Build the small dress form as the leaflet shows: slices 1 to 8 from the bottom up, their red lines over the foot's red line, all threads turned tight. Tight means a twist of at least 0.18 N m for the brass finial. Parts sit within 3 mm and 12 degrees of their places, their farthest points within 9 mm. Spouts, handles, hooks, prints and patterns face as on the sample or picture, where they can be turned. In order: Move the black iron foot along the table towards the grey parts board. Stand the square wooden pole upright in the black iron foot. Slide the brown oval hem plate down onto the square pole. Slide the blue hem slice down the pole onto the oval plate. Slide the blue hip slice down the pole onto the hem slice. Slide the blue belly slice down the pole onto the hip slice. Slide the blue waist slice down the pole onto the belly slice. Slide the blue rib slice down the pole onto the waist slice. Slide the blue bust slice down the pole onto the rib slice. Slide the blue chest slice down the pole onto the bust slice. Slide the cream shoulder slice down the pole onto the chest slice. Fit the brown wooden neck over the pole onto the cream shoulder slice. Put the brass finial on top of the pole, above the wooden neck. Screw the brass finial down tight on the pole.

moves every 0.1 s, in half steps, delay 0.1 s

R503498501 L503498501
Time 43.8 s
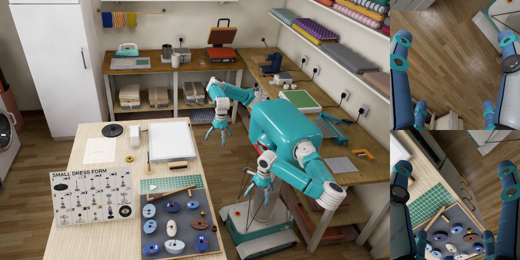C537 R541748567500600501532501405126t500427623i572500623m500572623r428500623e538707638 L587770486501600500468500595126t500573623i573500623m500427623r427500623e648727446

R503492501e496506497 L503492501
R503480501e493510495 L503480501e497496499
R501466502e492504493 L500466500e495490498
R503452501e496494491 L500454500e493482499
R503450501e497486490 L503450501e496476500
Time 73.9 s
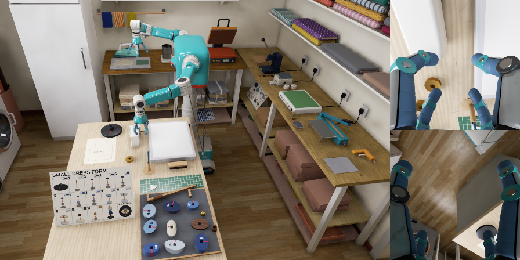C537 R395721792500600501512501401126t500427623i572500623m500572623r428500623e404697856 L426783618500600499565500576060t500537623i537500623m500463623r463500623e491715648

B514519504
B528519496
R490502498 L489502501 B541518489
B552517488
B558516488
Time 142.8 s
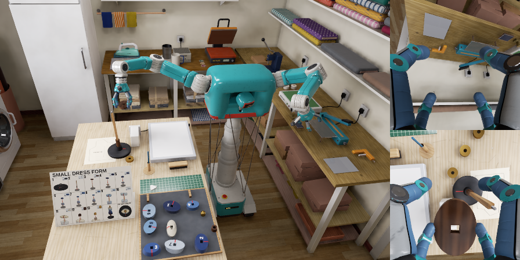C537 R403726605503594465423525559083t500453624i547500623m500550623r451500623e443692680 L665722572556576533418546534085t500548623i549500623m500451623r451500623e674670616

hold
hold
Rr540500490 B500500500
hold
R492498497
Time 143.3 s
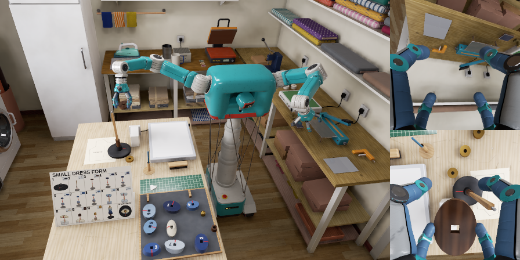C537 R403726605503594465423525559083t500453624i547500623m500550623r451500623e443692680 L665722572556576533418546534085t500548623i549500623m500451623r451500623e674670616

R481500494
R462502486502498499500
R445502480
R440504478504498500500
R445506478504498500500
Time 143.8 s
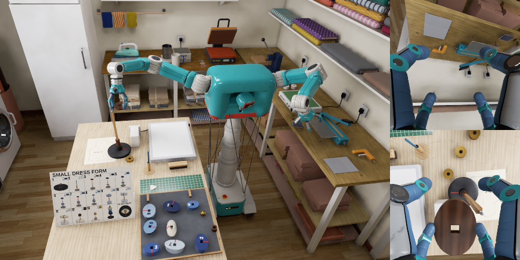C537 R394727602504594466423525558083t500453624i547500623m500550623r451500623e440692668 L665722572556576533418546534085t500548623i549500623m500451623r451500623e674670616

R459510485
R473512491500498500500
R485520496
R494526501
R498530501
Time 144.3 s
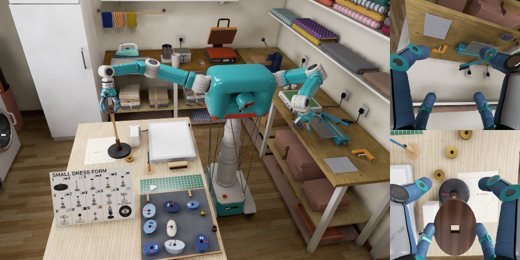C537 R386732599506595468422524557083t500453624i547500623m500550623r451500623e439692660 L665722572556576533418546534085t500548623i549500623m500451623r451500623e674670616

R501530502
R504530500501500502500
R507530501503500501500
R508532498513500500500
R509532496526500503500
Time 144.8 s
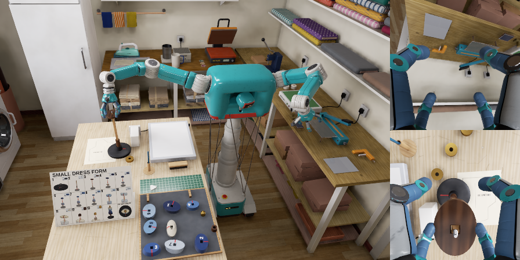C537 R386740599505595470421523558083t500453624i547500623m500550623r451500623e439693660 L665722572556576533418546534085t500548623i549500623m500451623r451500623e674670616

R507532492538500505500
R504534491546500506500
R504536494550500506500
R502540495547500505500
R501550497538500504500
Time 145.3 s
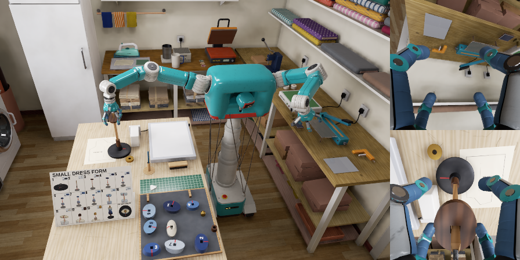C537 R388750598500600508421495561083t500453624i547500623m500550623r451500623e440693641 L665722572556576533418546534085t500548623i549500623m500451623r451500623e674670616

R500562500526500503500
R498572501514500502500
R499578503
R499584503497500499500
R499584503
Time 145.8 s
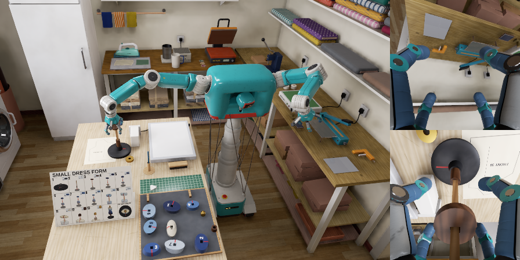C537 R388767598498597525421483559083t500453624i547500623m500550623r451500623e441699631 L665723572556576533418546534085t500548623i549500623m500451623r451500623e674670616

R498582501496500500500
R498582501
R498570501496500500500
R498554501
R498534501
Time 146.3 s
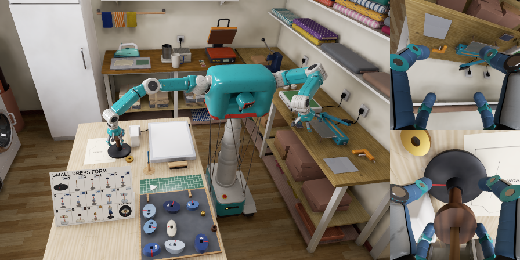C537 R388787598498597523421484560083t500453624i547500623m500550623r451500623e442707626 L665723571556576533418546534085t500548623i549500623m500451623r451500623e674670616

R498518501t500495500i505500500m500463492r536500492
Rt500487500i513500500m500471497r529500497
Rt500485500i515500500m500475500r524500500
Rm500477501r522500501
Rt500495499m500480501r520500501
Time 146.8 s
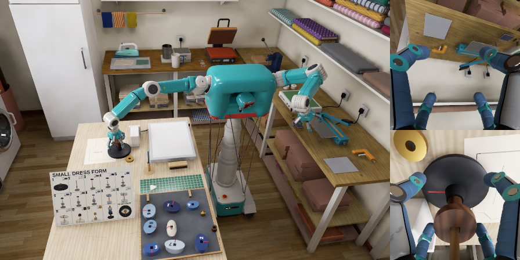C537 R388790598498597523421484560096t500440624i559500624m500550624r450500624e442709625 L665722572556576533418546534085t500548623i549500623m500451623r451500623e674670616

Rm500482501r518500501
Rm500484501r515500501
Rm500487501r513500501
Rm500489500r511500500
Rm500491500r509500500
Rm500494500r506500500
Rm500496500r504500500
Rm500498500r502500500
Rm500500499r500500499
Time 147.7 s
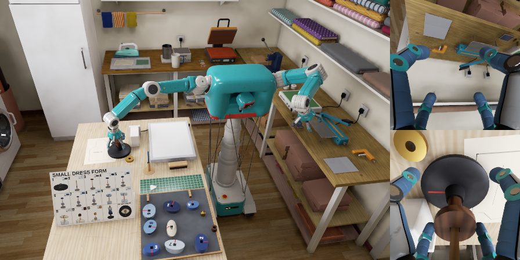C537 R388790597498597523421484560101t500438623i562500623m500552625r448500625e442709625 L665723572556576533418546534085t500548623i549500623m500451623r451500623e674670616

Rm500502499r498500499
Rm500504499r497500499
R499498503m500505499r495500499
Rm500506499r494500499
Rm500507499r494500499
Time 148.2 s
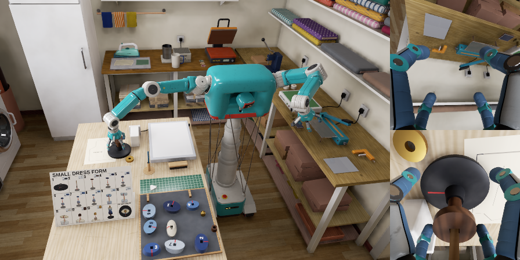C537 R388791598498597522421485560105t500438623i562500623m500556624r444500624e442709625 L665722572556576533418546534085t500548623i549500623m500451623r451500623e674670616

Rr495500499
hold
Rr498500500
Rm500501500
Rr499500500
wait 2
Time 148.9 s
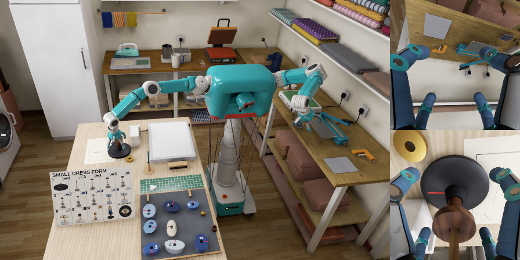C537 R388791598498598522421485560112t500437623i562500623m500562623r438500623e442709626 L665722572556576533418546534085t500548623i549500623m500451623r451500623e674670616

R501492493
R504484480
R505474460
R506464445t500499500i502500500m500501500r498500500
R514460435498498501500
R522458431497494499500m500501500r499500500
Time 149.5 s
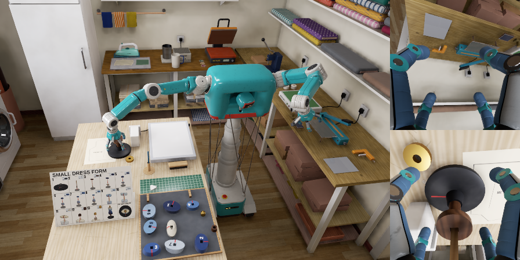C537 R389785588498598522421485560113t500437623i563500623m500563623r437500623e445711619 L665722572556576533418546534085t500548623i549500623m500451623r451500623e674670616

R537456430495488498500m500501500
R555458430493484499500
R573458430490476498500e505436506
R588460429487470497500
R601460430485466496500
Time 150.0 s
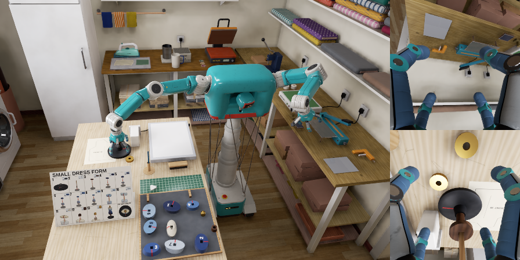C537 R401776570497599516414489550114t500436623i564500623m500564623r436500623e447704616 L665722572556576533418546534085t500548623i549500623m500451623r451500623e674670616

R608462430484462495500
R610466434485460492500
R608474435487462491500
R606488434487464491500
R604502435488462490500e523494466
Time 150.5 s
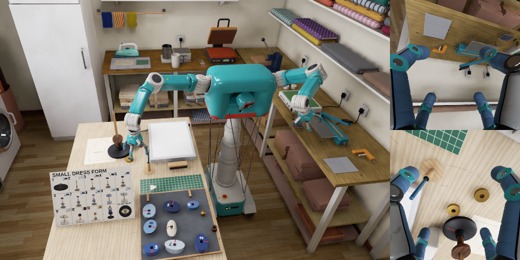C537 R432767550500600501401500515114t500436623i564500623m500564623r436500623e449695616 L665722572556576533418546534085t500548623i549500623m500451623r451500623e674670616

R601518438488464490500
R599530439487464488500
R594544442489464487500
R590554444492466488500
R591558441492466488500
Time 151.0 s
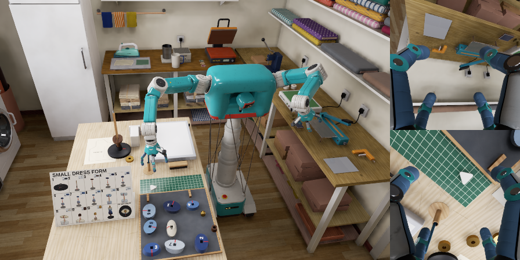C537 R459775533511599493402510481114t500436623i564500623m500564623r436500623e457700603 L665722572556576533418546534085t500548623i549500623m500451623r451500623e674670616

R590556442492466488500
R585554446494468487500
R577548453494470487500
R558536464496478491500
R536522478497486495500
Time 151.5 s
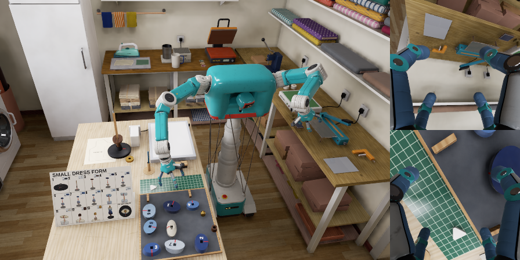C537 R482790518524597493414518453114t500436623i564500623m500564623r436500623e471714590 L665722571556576533418546534085t500548623i549500623m500451623r451500623e674670616

R515508490
R504500498499498498500
hold
hold
hold
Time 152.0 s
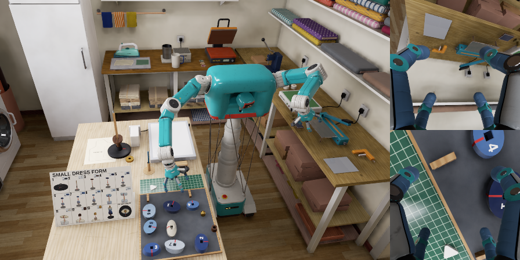C537 R485792516526596494416520449114t500436623i564500623m500564623r436500623e473717588 L665722572556576533418546534085t500548623i549500623m500451623r451500623e674670616

hold
hold
R498494501
hold
hold
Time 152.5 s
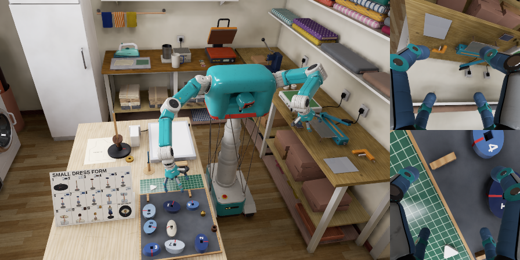C537 R485792516526596493416520449114t500436623i564500623m500564623r436500623e473717588 L665722571556576533418546534085t500548623i549500623m500451623r451500623e674670616

hold
R501498502 B504500500
B516500500
B532500501
B543500501
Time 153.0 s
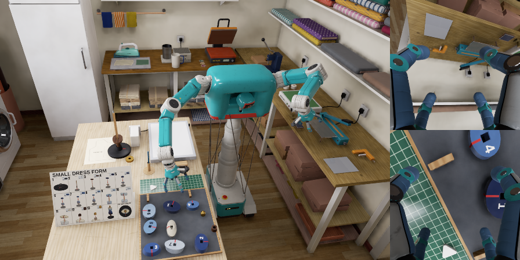C537 R486791512526596493416519449114t500436623i564500623m500564623r436500623e475717581 L666722568556576532418546534085t500548623i549500623m500451623r451500623e675670609

B547500502
B544500502
B533500502
B518500501
hold
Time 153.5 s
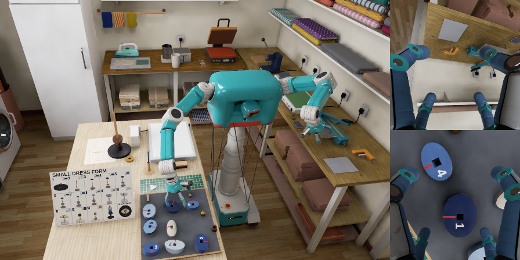C537 R490792490526596494416520449114t500436623i564500623m500564623r436500623e478717562 L670723546556576533418546534085t500548623i549500623m500451623r451500623e678670591

hold
hold
hold
hold
hold
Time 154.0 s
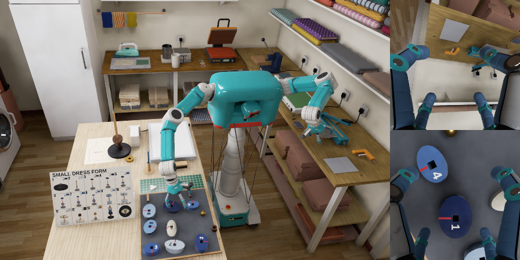C537 R490792489526596494416520449114t500436623i564500623m500564623r436500623e478717562 L670723546556576533418546534085t500548623i549500623m500451623r451500623e678670590

R497508504
R495522503
R495540503500502500500
R493548504
R495544503
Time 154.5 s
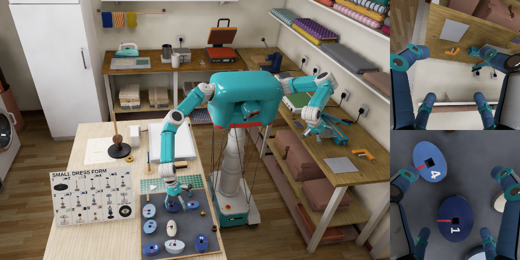C537 R489799490526596493416520449114t500436623i564500623m500564623r436500623e480723561 L670723546556576533418546534085t500548623i549500623m500451623r451500623e678670591

R498534501t500505500i496500500m500496500r504500500
R501522502t500513500i489500500m500488500r512500500
R499512503i489500500r512500500
Rt500508500i489500500m500489500r511500500
Rt500504500i496500500m500501500r499500500
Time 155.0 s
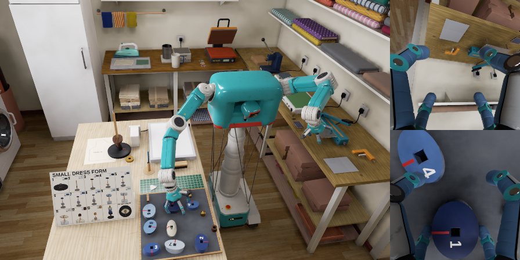C537 R489806490526596493416520449094t500448623i554500623m500555623r445500623e482727561 L670722546556576533418546534085t500548623i549500623m500451623r451500623e678670591

Rt500503500i496500500
Rt500494501i496500500m500494500r506500500
Rt500498501i490500500m500486500r514500500
Rt500504501i484500499m500479499r521500499
Rt500508500i486500498m500480499r520500499
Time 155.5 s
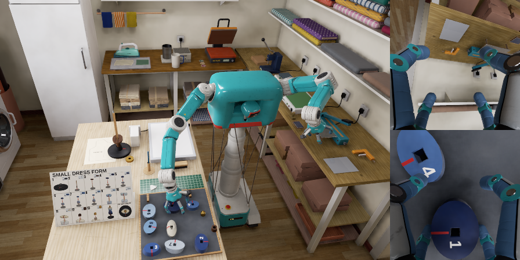C537 R489806490526596493416519449093t500447624i545500623m500554623r447500623e482727561 L670722546556576533418546534085t500548623i549500623m500451623r451500623e678670591

Ri491500499r520500499
R500494500
R501486502i499500500m500482499r519500499
R501472502t500497499i514500501m500494500r505500500
R497450504i515500501
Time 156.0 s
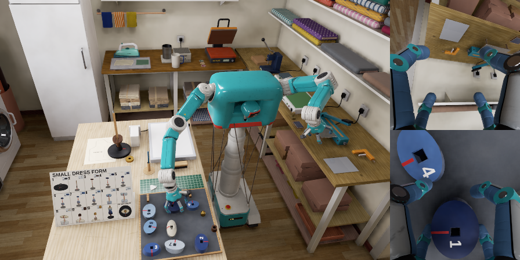C537 R489805490526596493416519450086t500454624i534500622m500553623r447500623e481726561 L670723546556576533418546534085t500548623i549500623m500451623r451500623e678670591

R496432509501502502500m500492500r506500500
R483424524501508502500m500491500r508500500e453430526
R469424540500516500500i502500500m500490500r509500500e433424545
R450428561499524498500m500489500r510500500e422426568
R435432577500530500500m500488500r511500500e419430585
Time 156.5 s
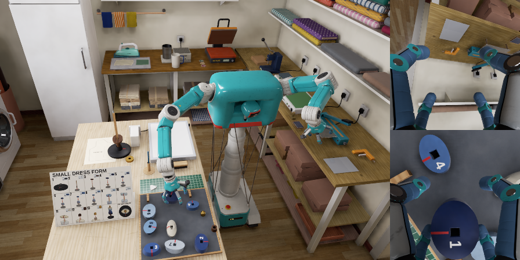C537 R484788496525596491412519457089t500451623i548500623m500554623r446500623e466708571 L670723546556576533418546534085t500548623i549500623m500451623r451500623e678670590

R431432586500532500500m500487500r512500500e426434595
R432432588500532500500m500486500r513500500
R431432586499532498500m500486500r514500500
R428434585502532499500m500485500r515500500
R428434585502532499500m500484499r516500499
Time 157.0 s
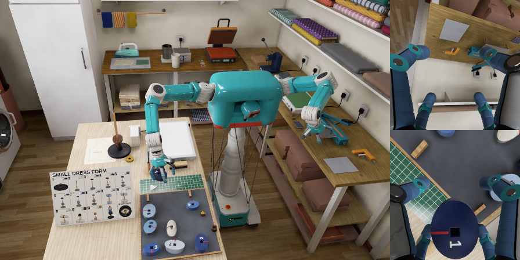C537 R465770518521596483403519485088t500451623i548500623m500553623r446500623e449694598 L670722546556576533418546534085t500548623i549500623m500451623r451500623e678670590

R428434585500534500500r517500499
R429434587500534500500m500483499r518500499
R427434588500532500500m500482499r519500499
R427434586500532500500m500481499
R427434586502532499500r520500499e498504590
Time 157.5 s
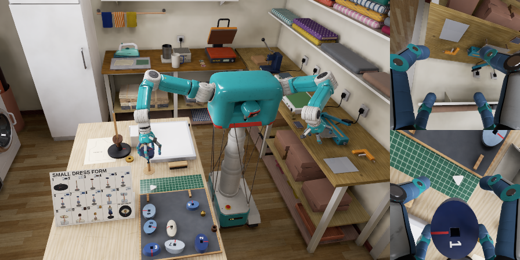C537 R445753540515596477403519515088t500451623i548500623m500553623r447500623e444690626 L670722546556576533418546534085t500548623i549500623m500451623r451500623e678670590

R427434588502532499500m500480499r521500499
R426434588500532500500m500479499r522500499
R424434589500532500500m500478498r522500498
R426434588500534500500r523500498
R430438584500532500500m500477498r524500498
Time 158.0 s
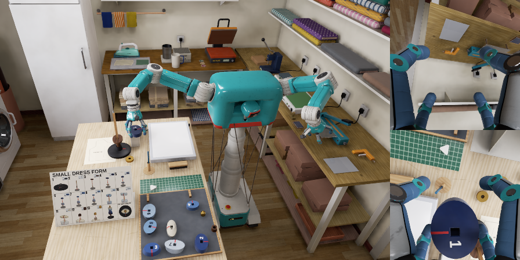C537 R425736564508596473412519544088t500451623i548500623m500553623r447500623e446691647 L670722546556576533418546534085t500548623i549500623m500451623r451500623e678670591

R436442579500528500500m500476498e510502538
R452456560502520499500m500475498r525500498
R470472538500512500500m500475497r526500497
R486486516500506500500m500474497r527500497
R496494504m500473497
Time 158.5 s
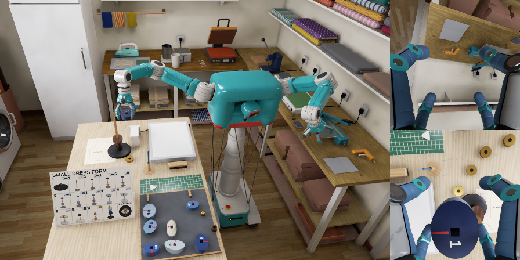C537 R412725579503596472422520560088t500451623i548500623m500553623r447500623e448691653 L670722546556576533418546534085t500548623i549500623m500451623r451500623e678670591

Rr528500497
Rm500472496r529500496
Rm500471496
Rr530500496
Rm500470496r530500495
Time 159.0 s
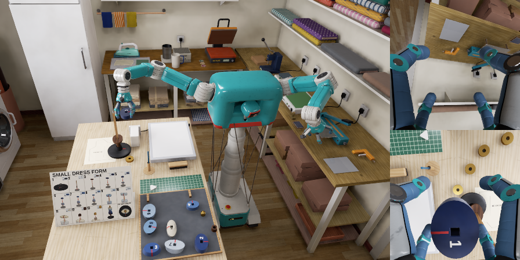C537 R412725579503596472423520560088t500451623i548500623m500552623r448500623e448691653 L670722546556576533418546534085t500548623i549500623m500451623r451500623e678670591

R502498499r531500495
Rm500469495
Rm500468495r532500495
Rm500467495
Rr533500494
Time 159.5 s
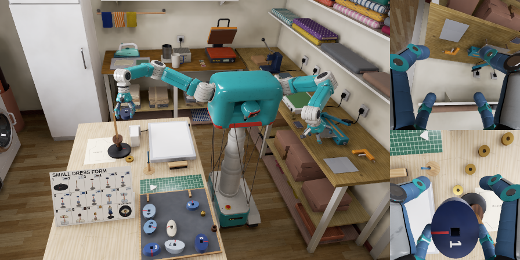C537 R412725579503596472423520560088t500451623i548500623m500552623r448500623e448691653 L670722546556576533418546534085t500548623i549500623m500451623r451500623e678670591

Rm500466494r534500494 B496500500
B484500500
Rm500465494r535500494 B469500500
Rm500464493r535500493 B460500500
Rr536500493 B461500501
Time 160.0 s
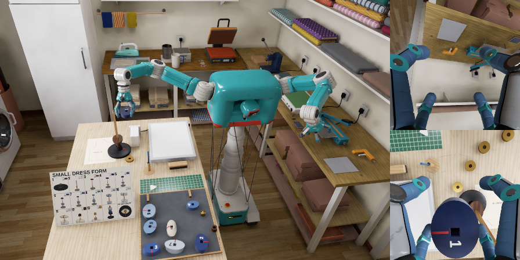C537 R410725587503596473423519560088t500451623i548500623m500552623r448500623e446691664 L669723555556576533418546534085t500548623i549500623m500451623r451500623e676670602

Rm500463493 B470500501
Rr537500492 B485500501
Rm500462492
Rr538500492
Rm500461492
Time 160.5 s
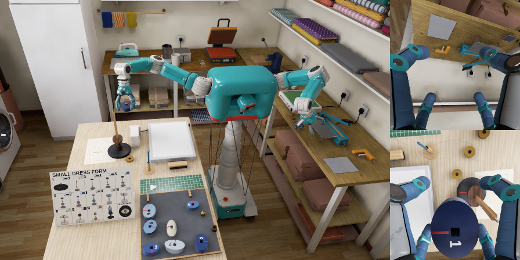C537 R409725598503596472423520560088t500451623i548500623m500552623r448500623e445691672 L667722565556576533418546534085t500548623i549500623m500451623r451500623e675670609

Rm500461491r539500491
Rm500460491
Rr540500491
Rm500459491
Rr541500491
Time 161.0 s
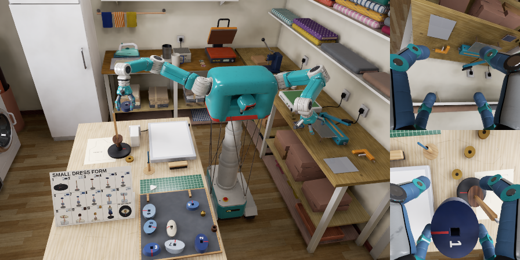C537 R409725598503596472423520560087t500451623i548500623m500552623r448500623e445691672 L667723565556576533418546534085t500548623i549500623m500451623r451500623e675670610

hold
hold
R491498500
R479500502
R457504504502502499500
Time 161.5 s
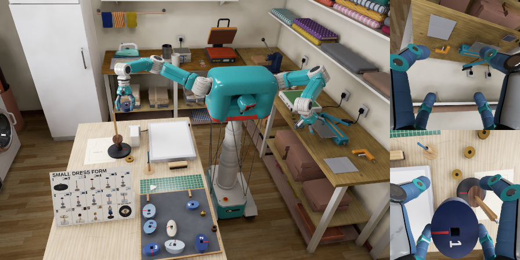C537 R407725598503596472423520560087t500451623i548500623m500552623r448500623e444691671 L667722565556576533418546534085t500548623i549500623m500451623r451500623e675670610

R440504505504502500500
R433506504504502500500
R435506503503502501500
R446508504503502501500
R462510504
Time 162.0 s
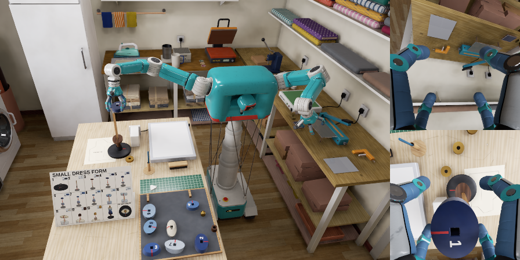C537 R392727598503597475424518562087t500451623i548500623m500552623r448500623e442690659 L667722565556576533418546534085t500548623i549500623m500451623r451500623e675670610

R479516502
R487522502
R496526500
R498530501
R501532502
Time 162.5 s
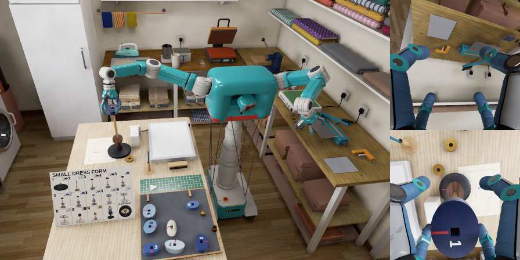C537 R387733598503597475424518562087t500451623i548500623m500552623r448500623e441691657 L667722565556576533418546534085t500548623i549500623m500451623r451500623e675670610

R501530502
R501530502504502500500
R500532500510500502500
R500534496521500503500
R501536493535500503500
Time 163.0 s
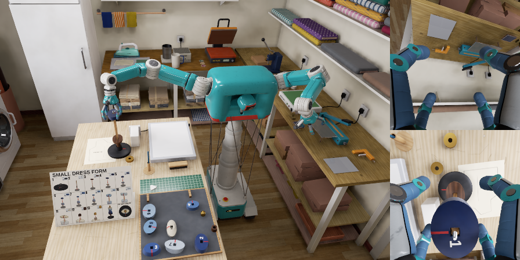C537 R387742598502598480424514563087t500451623i548500623m500552623r448500623e441692655 L667722565556576533418546534085t500548623i549500623m500451623r451500623e675670610

R501538493547500504500
R501538493548500503500
R500544496544500503500
R499552498535500503500
R498562501521500503500
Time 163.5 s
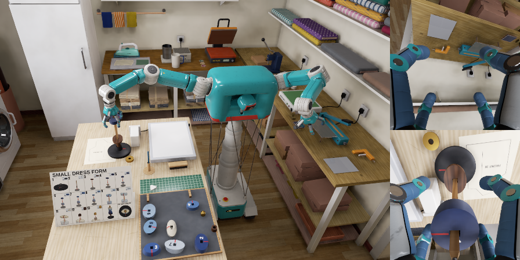C537 R388754598499598519424487564087t500451623i548500623m500552623r448500623e441693634 L667722565556576533418546534085t500548623i549500623m500451623r451500623e675670610

R499570503
R499576503
R499578503
R500576500497500499500
R500574500496500500500
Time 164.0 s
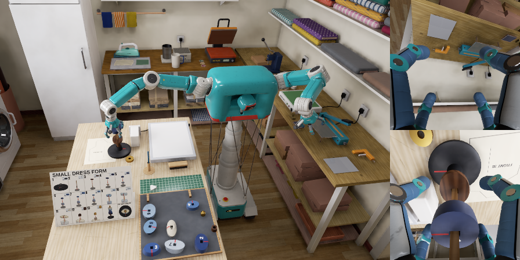C537 R387773598498597525424482563087t500451623i548500623m500552623r448500623e441699627 L667722565556576533418546534085t500548623i549500623m500451623r451500623e675670610

R499562503
R499546503
R498526501
R500512500t500494501i506500500m500464494r537500494
Rt500486500i514500500m500472499r529500499
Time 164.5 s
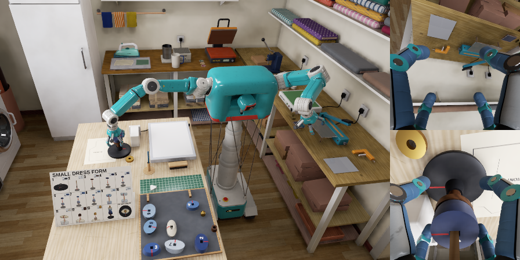C537 R387786598498597523424483563087t500451623i549500623m500552623r448500623e442704623 L667722565556576533418546534085t500548623i549500623m500451623r451500623e675670610

Rt500485500i516500500m500476502r524500502
R499500503m500478503r522500503
Rm500481503r520500503
Rm500483502r518500502
Rm500486501r516500501
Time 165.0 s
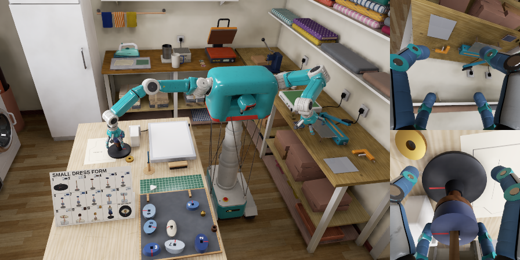C537 R387786598498597524424483563104t500435623i565500623m500552626r447500626e442704623 L667723565556576533418546534085t500548623i549500623m500451623r451500623e675670610

Rm500488501r513500501
Rm500491500r511500501
Rm500493500r509500500
Rm500496500r506500500
Rm500498500r504500500
